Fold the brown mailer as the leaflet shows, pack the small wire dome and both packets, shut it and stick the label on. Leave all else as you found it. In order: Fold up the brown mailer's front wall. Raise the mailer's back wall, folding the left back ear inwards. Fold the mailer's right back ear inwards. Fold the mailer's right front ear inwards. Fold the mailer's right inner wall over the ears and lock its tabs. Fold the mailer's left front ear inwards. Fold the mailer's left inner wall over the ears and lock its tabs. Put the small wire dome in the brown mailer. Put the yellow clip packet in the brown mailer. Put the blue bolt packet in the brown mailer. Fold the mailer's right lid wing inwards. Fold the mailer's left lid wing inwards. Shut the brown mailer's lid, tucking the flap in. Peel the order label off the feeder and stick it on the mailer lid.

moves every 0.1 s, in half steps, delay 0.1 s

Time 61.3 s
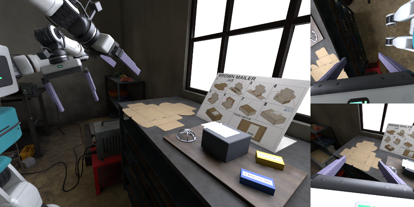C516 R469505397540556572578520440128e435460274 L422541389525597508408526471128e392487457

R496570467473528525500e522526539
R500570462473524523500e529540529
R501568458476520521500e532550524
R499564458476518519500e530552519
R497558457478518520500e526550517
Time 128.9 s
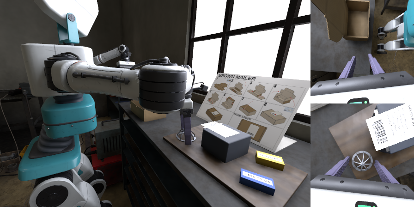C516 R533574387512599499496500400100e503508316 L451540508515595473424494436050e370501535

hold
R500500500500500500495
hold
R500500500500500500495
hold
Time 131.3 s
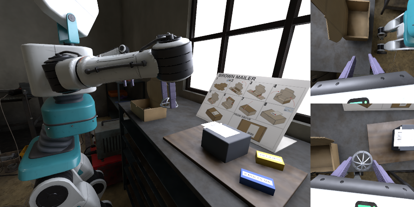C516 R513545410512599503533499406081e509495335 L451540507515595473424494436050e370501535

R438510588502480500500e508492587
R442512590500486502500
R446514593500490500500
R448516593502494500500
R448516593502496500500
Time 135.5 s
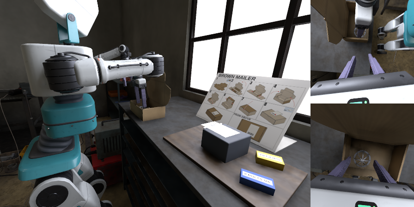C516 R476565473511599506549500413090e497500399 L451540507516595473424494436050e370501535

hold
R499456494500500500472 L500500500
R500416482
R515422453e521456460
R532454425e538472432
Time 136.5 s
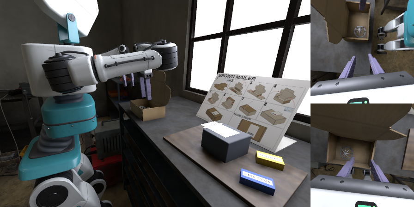C516 R487548449511599507549500413062e508492375 L451540507516595473424494436050e370501535

R553492405498504500500
R556494408498506500500
R560496410498510500500
R566496415498514500500
R571496419498518500500
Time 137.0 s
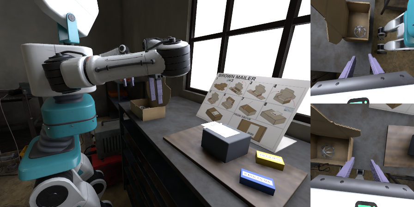C516 R502546423511599506545500410062e511495348 L451540507516595473424494436050e370501535

R577498424498522500500e486504426
R581500426498524500500e483500434
R582500429498526500500
R582500431498528498500
R584502431500528498500
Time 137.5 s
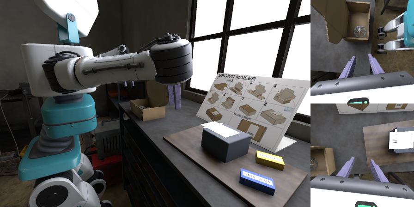C516 R523545402512599503525500403062e508497328 L451540507516595473424494436050e370501535

R584502431500528498500
R584500431498528498500
R584500431498528498500
R584500433500526498500
R584500431500526498500e498496496
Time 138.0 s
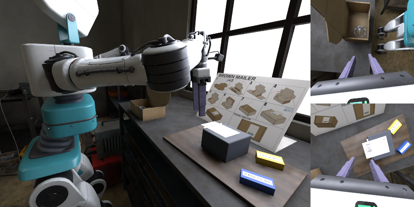C516 R546546384513599499499500400062e504499320 L451540507516595473424494436050e370501535

R584500431498528498500e500492502
R584500433498528498500e503496508
R582500433500528498500e506496515
R584500431500528498500e513492528
R586500433498528498500e515490542
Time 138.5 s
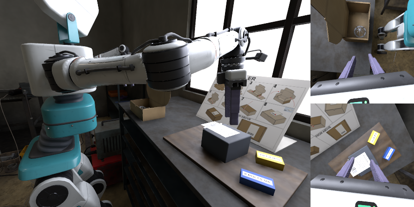C516 R569546365512599496473500404062e505498321 L451540507516595473424494436050e370501535

R583504437498526498500
R573518444498522496500
R562534452498520496500
R542562468498514498500
R519588490
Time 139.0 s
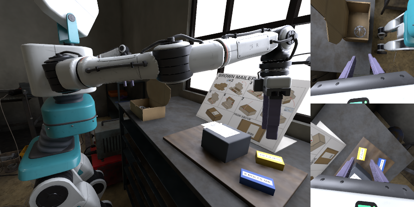C516 R590551347511599493451500413062e510498338 L451540507516595473424494436050e370501535

R508572501
R502532500
hold
hold
hold
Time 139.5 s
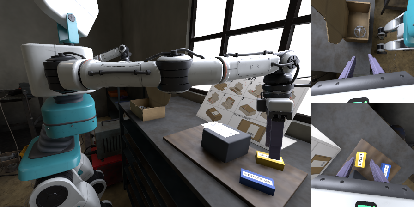C516 R591563346511599492450499413062e510503336 L451540507516595473424494436050e370501535

hold
R502524504500502498494
R503548508
R501552506
R502538504502500500500
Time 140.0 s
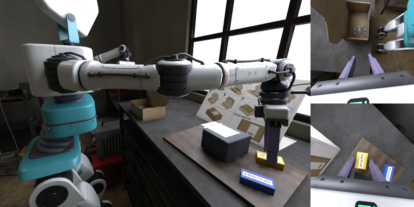C516 R592570347512599492449500414056e510506336 L451540507515595473424494436050e370501535

R500518500
R500506500
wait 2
R500500500500500500497
R500500500500500500497
R500500500500500500497
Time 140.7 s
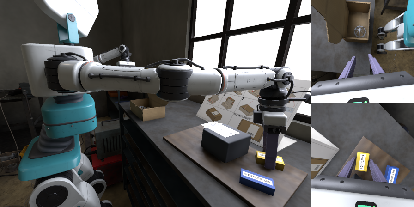C516 R592573348512599493449500414055e510508336 L451540507515595473424494436050e370501535

R500500500500500500497
hold
R500500500500500500497
hold
R500500500500500500497
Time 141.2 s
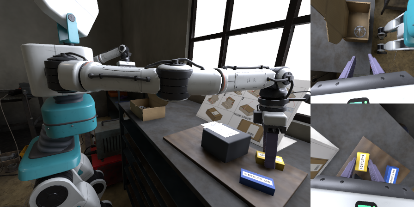C516 R592573348512599493449500414047e510508336 L451540507515595473424494436050e370501535

hold
R500500500500500500497
hold
R500500500500500500497
R500500500500500500497
R500500500500500500497
R500500500500500500497
R500500500500500500497
R500500500500500500497
R500492500500500500497
R500454500500500500497
R500412500500500500497
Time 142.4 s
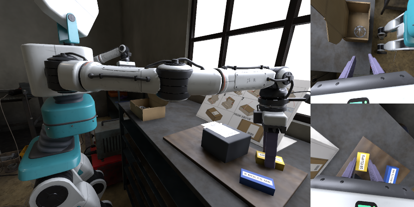C516 R592573348512599493449500414043e510508336 L451540507515595473424494436050e370501535

R498392502500500500497e498444514
R495394506500500500497
R478414520500492500497
R453438539500484500497
R434466551498478500497
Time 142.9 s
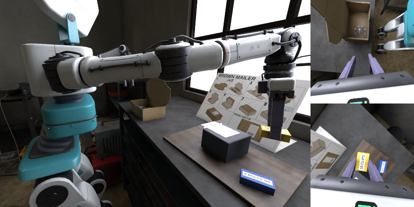C516 R590548350512599494451501413043e510496337 L451540508515595473424494436050e370501535

R421488562500474500497
R414502569500472502497e480506447
R414504569502472502497e484502462
R414504569502472502497
R414504569502472502497
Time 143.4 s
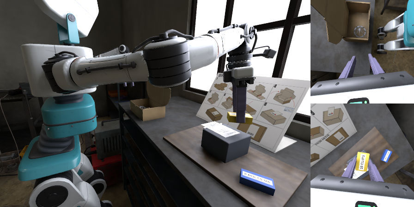C516 R567543368515599497475500403043e504497320 L451540507515595473424494436050e370502535

R414504571500472502497
R416504571500472502497
R414504571502472504497
R414502571502472502497
R414502571502472502497e508492519
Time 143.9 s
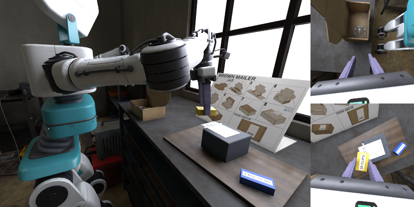C516 R547544384515599500499500400043e504499320 L451540507515595473424494436050e370502535

R414504569500472502497
R416502569500472502497
R416502569500472502500
R416502569502472502500
R418504569502474502500
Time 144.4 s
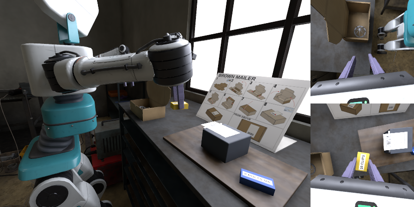C516 R524545403514599503525500403043e508497328 L451540507515595473424494436050e370501535

R420506572500476502500e515490566
R423508576500478500500e512486572
R429512581502482500500
R432516583502486500500
R440522586500492500497
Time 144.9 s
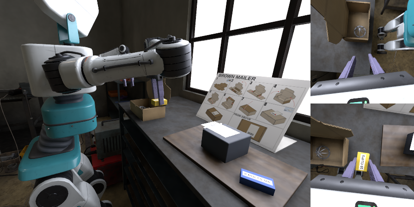C516 R502547423513599506545500411043e511495347 L451540507515595473424494436050e370502535

R448526589500496500497
R452528591
R454526587502500500497
R470516557502500500497e486498555
R490506521502500500497
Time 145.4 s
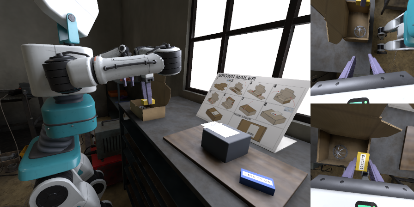C516 R487554447513599506548499412043e509496374 L451540507515595473424494436050e370501535

R502498500502500500497
R502500498502500500497
R502500500502500500497
R500500500502500500497
R500498498500500500497
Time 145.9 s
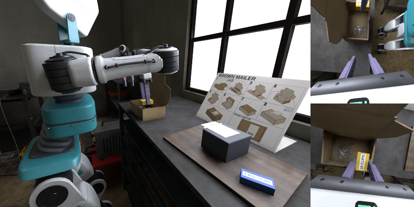C516 R486554449512599507548500412043e508496376 L451540507515595473424494436050e370501535

R500498498500500500497
hold
R500504502
R499538506
R499574510500502500500
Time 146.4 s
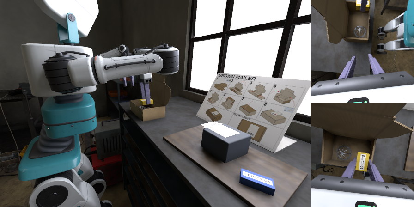C516 R486555449512599508548501412043e508496376 L451540507515595473424494436050e370501535

R499584508500502500497
R500572502500502500497
R500552500500500500497
R500536500500500500497
R500518500
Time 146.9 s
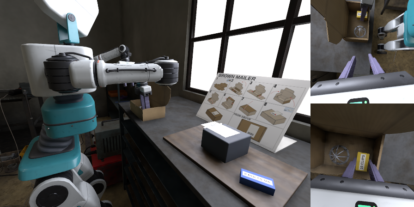C516 R486573451512599507547500412043e508506378 L451540507515595473424494436050e370501535

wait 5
R500498500
hold
hold
R500500500500500500497
R500500500500500500497
R500500500500500500497
R500500500500500500497
R500498500500500500497
R500498500500500500497
R500500500500500500497
R500500500500500500497
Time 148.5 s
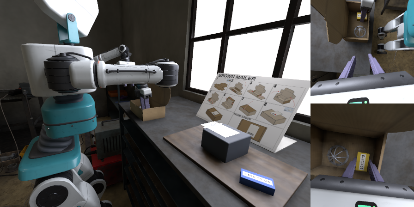C516 R486575451512599507547500412043e508507378 L451540507515595473424494436050e370501535

R500500500500500500509
hold
hold
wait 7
R500496500
R500458500
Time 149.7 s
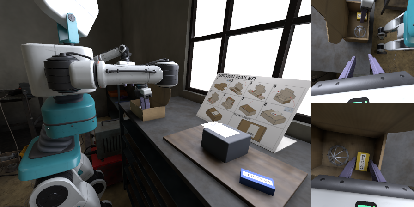C516 R486575451512599507547500412052e508507378 L451540507515595473424494436050e370501535

R500418500e498450500
R498434498e498458500
hold
R500498500
hold
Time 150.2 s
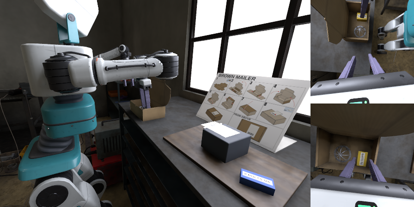C516 R486563451512599507547500412052e508500377 L451540507516595473424494436050e370501535

R500496500500500500506
R498460496
R499422488
R513422459
R532448429
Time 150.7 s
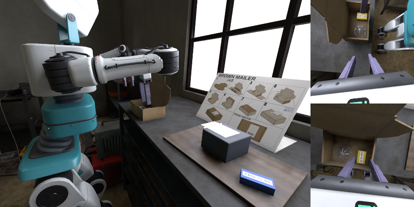C516 R486552449512599507547500412058e508496377 L451540507515595473424494436050e370501535

R544470410
R549482407500502500500
R551490407498506500500e505500398
R552494407498510500500
R556494408498516498500
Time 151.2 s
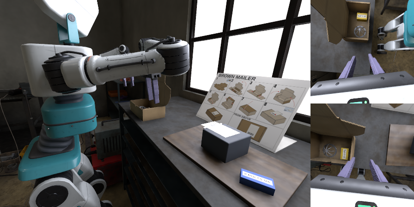C516 R500546422513599507544501410058e511494346 L451540507515595473424494436050e370502535

R558496408498520498500
R560498410498522498500
R562500412498526496500
R562500412498528496500
R564500410498528496500e469506430
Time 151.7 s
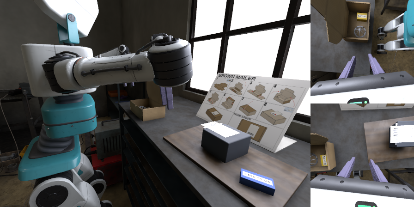C516 R515545400516599504525500403058e507497327 L451540507516595473424494436050e370501535

R564500410498528496500e467504434
R564500412498528496500
R562502412498528496500
R562502410498528496500
R562500410498528496500
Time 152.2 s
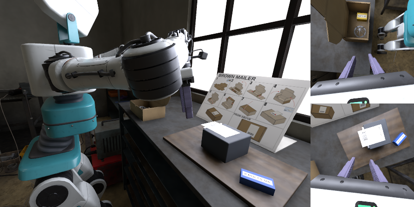C516 R534545373520598498497499400058e497501307 L451540507516595473424494436050e370501535

R564500410498528496500
R564500412498528496500
R562500412500528496500
R562500412498528496500
R564500410498528496500
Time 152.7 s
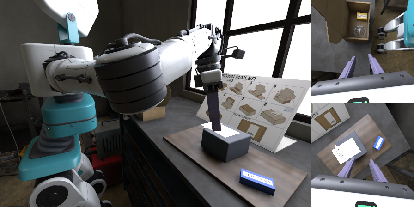C516 R551545349521597493471499404058e491503300 L451540507516595473424494436050e370501535

R564500412499528494500
R562502414499528494500e492496495
R553524423498524496500
R543550438498520496500
R526580465
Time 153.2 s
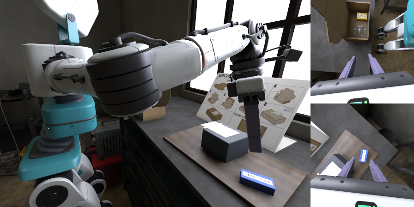C516 R565549329522597487450500413058e490503298 L451540507516595473424494436050e370501535

R509594487500504498500
R500566500
hold
R500502502
hold
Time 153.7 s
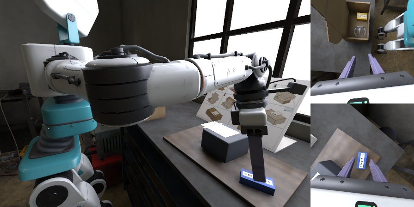C516 R567564326522597487447500415058e488506297 L451540507515595473424494436050e370501535

R500502500500500500495
R500520500
R500540500498498500500
R500544500
R500534502
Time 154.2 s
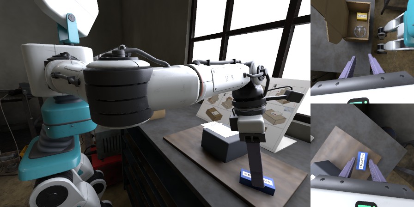C516 R568570326522596486448500415053e488507297 L451540507515595473424494436050e370501535

R500520502
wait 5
R500500500500500500497
R500500500500500500497
R500500500500500500497
R500500500500500500497
R500500500500500500497
R500500500500500500497
hold
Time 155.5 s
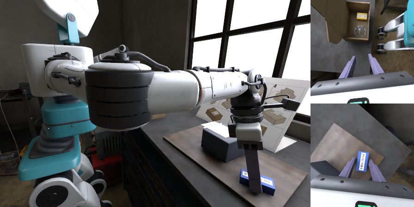C516 R568573326523596486448500415053e488507297 L451540507515595473424494436050e370501535

R500500500500500500497
hold
R500500500500500500497
hold
R500500500500500500497
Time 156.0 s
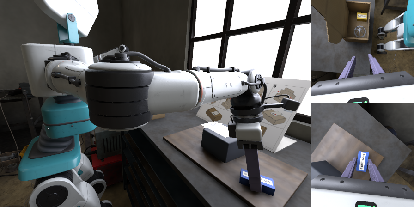C516 R568573326523596486448500415045e488507297 L451540507515595473424494436050e370501535

hold
R500500500500500500497
hold
R500500500500500500497
hold
R500500500500500500497
R500500500500500500497
R500500500500500500497
R500500500500500500497
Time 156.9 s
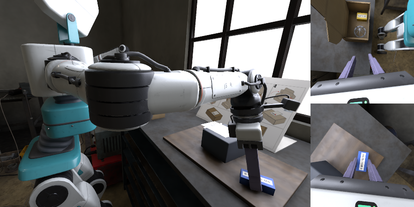C516 R568573326523596486448500415038e488507297 L451540507515595473424494436050e370501535

R500500500500500500497
R500500500500500500497
R500478500500500500497
R500436500500500500497
R500402500500500500497
R500390502500500500497
R491400513500496500497e509478511
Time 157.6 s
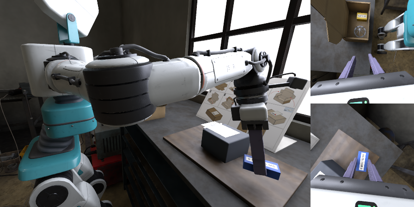C516 R567558326523596486448500415038e488506297 L451540507515595473424494436050e370501535

R474422537500488500497e507482507
R457448562500480500497e502490502
R445478578500476502497e498492500
R440496586500474502497
R438504590500472500497
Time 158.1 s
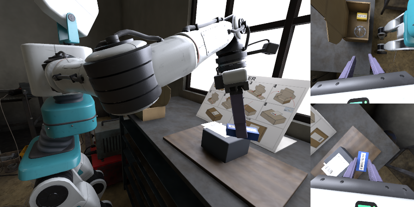C516 R557543341524596490462500407038e489502298 L451540507515595473424494436050e370501535

R436504591500472500497
R436502591502472502497
R438502592502472502497
R438504590502472502497
R436504590500472502497
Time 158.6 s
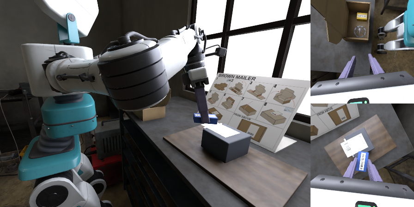C516 R540544365526596496488500401038e492501301 L451540507515595473424494436050e370501535

R436502590500472500497e528490535
R438502590502472500497e529484543
R438502590502472502497
R438502590500472502500
R436502590500472500500
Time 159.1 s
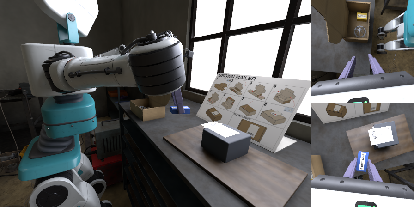C516 R523545389526597503514499401038e501499313 L451540507515595473424494436050e370501535

R438502590502472500497
R440502590502472502497e528486576
R442504592502476502500e525484585
R447506595500478500500e522486595
R453508597500482500497
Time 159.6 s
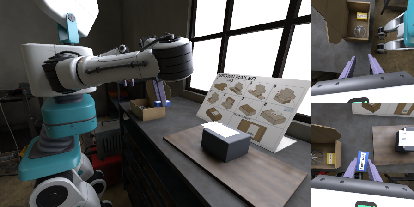C516 R506546414524597509538499407038e509495334 L451540507515595473424494436050e370501535

R459510600502486500497
R467514601502490500497
R473516602502494500497
R476520604502496500497
R480520604502498500497
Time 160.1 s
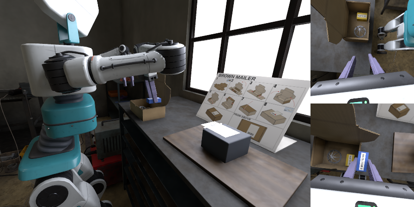C516 R496549441523597511547499412038e511494362 L451540507515595473424494436050e370501535

R484520605502500500497e474500594
R486520605502500498497
R489514585502500498497
R493508542502500500497
hold
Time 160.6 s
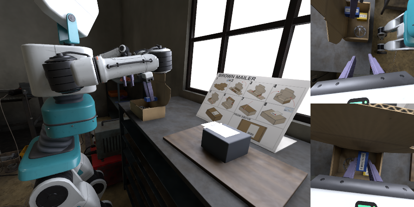C516 R492554467523597511547499412038e503496388 L451540508515595473424494436050e370502535

hold
R502498500
hold
hold
R506540501
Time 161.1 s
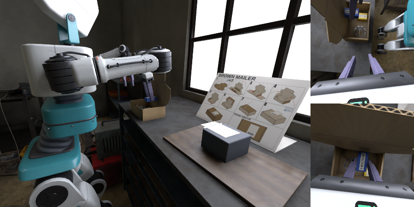C516 R492554467523597512547500412038e503496388 L451540507515595473424494436050e370502535

R508580503
R506588501
R502568500
R500550500e500516502
R500534500e500510502
